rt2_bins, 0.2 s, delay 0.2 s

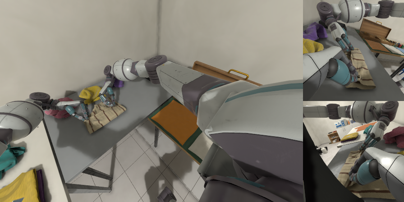R 723 -192 847, -75 6 -65, 8 100 0, 0, tips 22 54 153, 31 65 155, 4 61 155. L 741 -3 846, -76 -6 -65, -8 100 0, 0, tips 21 -50 154, 30 -62 155, 8 -55 151. Base. Head -45 48. Camera 185 -55 1408, 47 -47 -74, -71 -71 0

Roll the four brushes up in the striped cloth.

0 129 128 127 128 126 128 254 128 128 128 128 128 128 128 128 128 129 128 127 128 127 128 254 128 128 128 128 128 128 128 128 128 128 128 128 128 128
